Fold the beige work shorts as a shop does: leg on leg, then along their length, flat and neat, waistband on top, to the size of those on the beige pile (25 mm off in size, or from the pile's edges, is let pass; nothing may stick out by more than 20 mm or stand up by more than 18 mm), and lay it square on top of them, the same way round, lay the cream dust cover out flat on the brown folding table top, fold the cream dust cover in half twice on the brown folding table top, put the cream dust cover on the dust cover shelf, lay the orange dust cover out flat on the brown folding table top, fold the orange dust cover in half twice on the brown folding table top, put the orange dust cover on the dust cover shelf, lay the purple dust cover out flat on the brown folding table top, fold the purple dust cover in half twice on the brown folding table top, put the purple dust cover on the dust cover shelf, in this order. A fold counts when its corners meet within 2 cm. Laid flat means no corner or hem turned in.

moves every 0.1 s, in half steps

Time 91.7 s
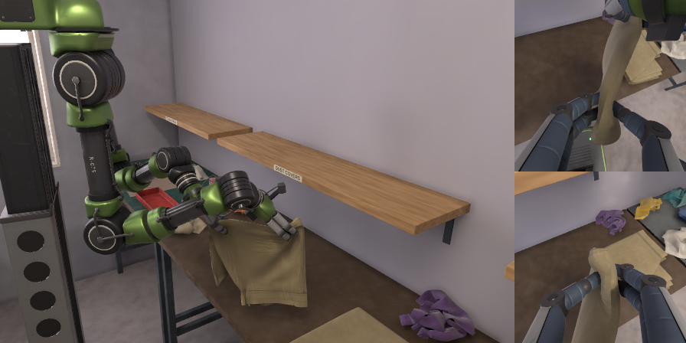C520 R521635497568572514520500402004t500495642i512516646m488515645e406624476 L475635502558581507511500401003t500518644i512498646m488499646e379622568

B508435536
B508436535
B508437535
B508439534
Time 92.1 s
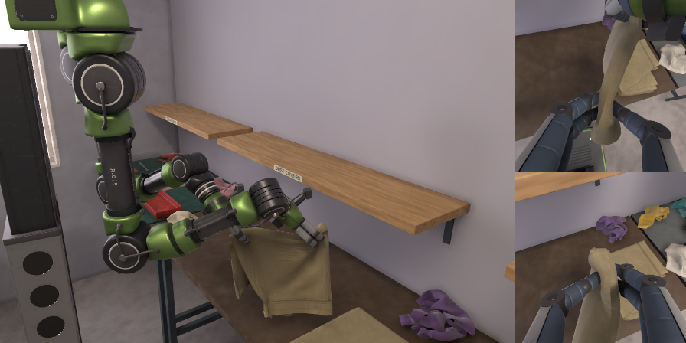C520 R537636489566572522531501405004t500495642i512516646m488515645e424624457 L490635489557581513522500402003t500518644i512498646m488499646e388622544

B507442532
B506446530
B506450527
B505455524
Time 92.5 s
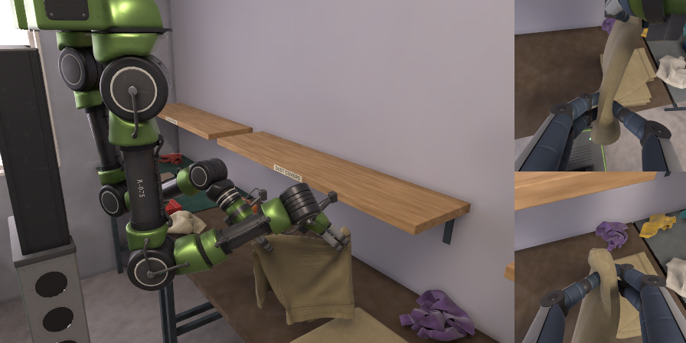C520 R551636484564572528539501408004t500495642i512516646m488515645e441624441 L504635480556581518531500405003t500518644i512498646m488499646e397622526

B504461522
B504467519
B503474514
B502481510
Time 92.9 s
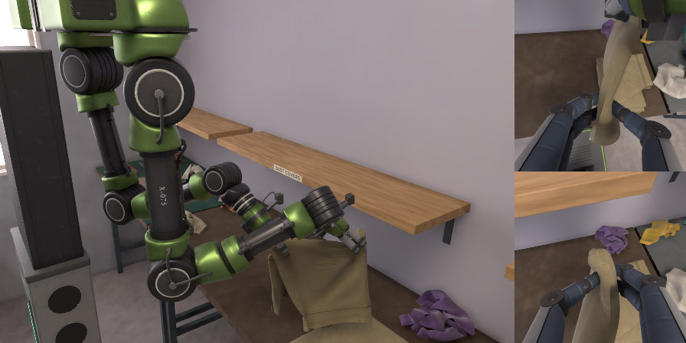C520 R560636481562572531544501410004t500495642i512516646m488515645e452624433 L514636475555581521536500407003t500518644i512498646m488499646e404622514

B501488507
Rt500516491
B499496502
B497491505
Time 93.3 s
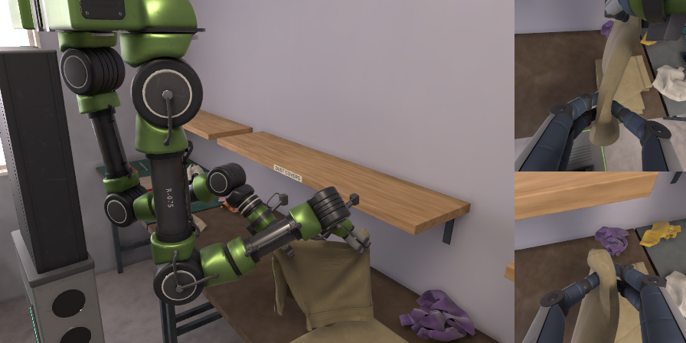C520 R562635481562572532546500411004t500495642i512516646m488515645e455624430 L515635474554581522537500407003t500518644i512498646m488499646e405622512

B494482510
B492475514
B490468517
B489461521
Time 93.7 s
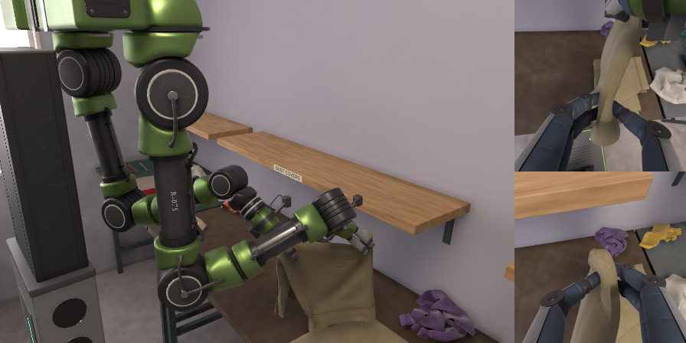C520 R564635478561572534549500413004t500495642i512516646m488515645e460624423 L518635469554581524541500409003t500518644i512498646m488499646e407622502

B487455524
B486451527
B484447529
B484443532
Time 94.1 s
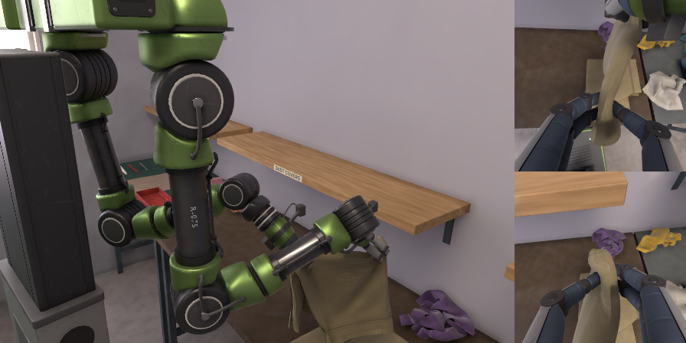C520 R570635469558572539556500417004t500495642i512516646m488515645e471624407 L525635457552581528548500412003t500518644i512498646m488499646e412622482

B483439533
B482437534
B481435535
B482435536
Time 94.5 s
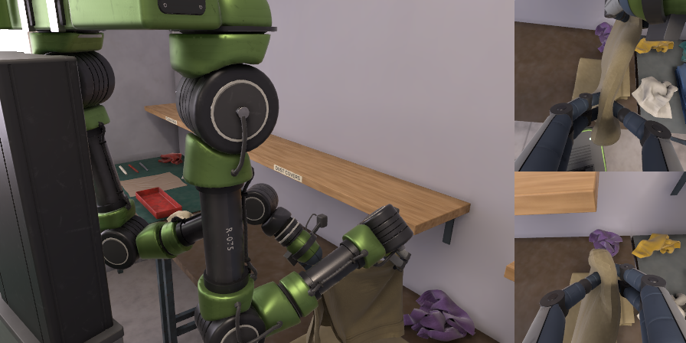C520 R579635460554572545564500423004t500495642i512516646m488515645e486624388 L536635443548581533556500417003t500518644i512498646m488499646e420622456

B482435536
B482437535
B482439533
B484442532
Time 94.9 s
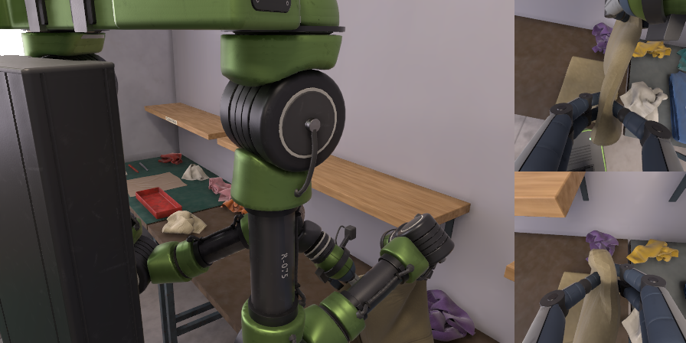C520 R590636452549572550571500430004t500495642i512516646m488515645e504624370 L548635430545581538565500424003t500518644i512498646m488499646e432622431

B485445530
B485450527
B486455524
B489461521
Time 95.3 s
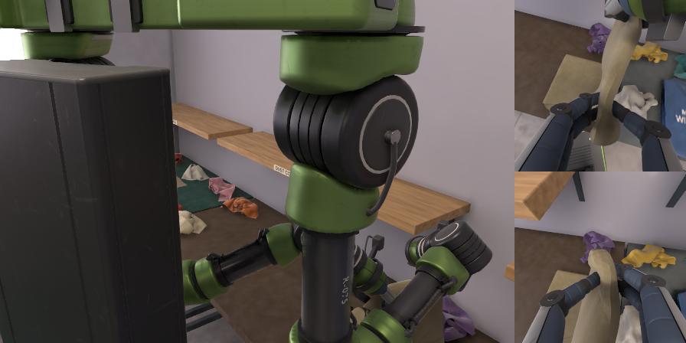C520 R598636446544572554577501436004t500495642i512516646m488515645e520624358 L559636421541581542571500429003t500518644i512498646m488499646e442622413

B491468518
B492475515
B494481511
B496488506
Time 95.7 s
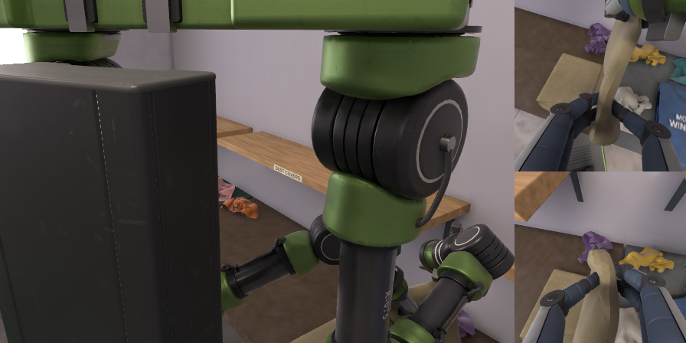C520 R603636443542572556580500440004t500495642i512516646m488515645e529624352 L564636417539581544574500433003t500518644i512498646m488499646e449622403

hold
hold
hold
hold
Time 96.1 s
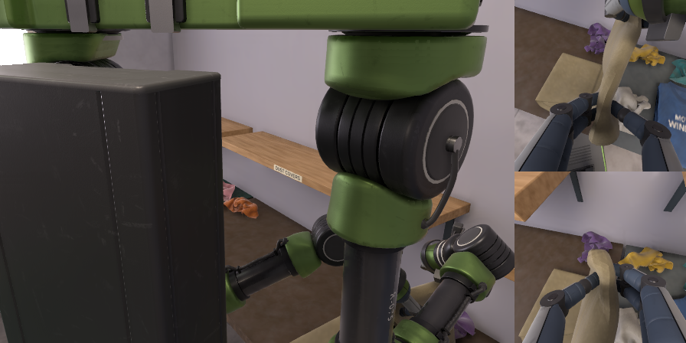C520 R603635443542572556580500440004t500495642i512516646m488515645e530624351 L565635417539581544574500433003t500518644i512498646m488499646e449622402

hold
hold
R498498497 L498498497
hold
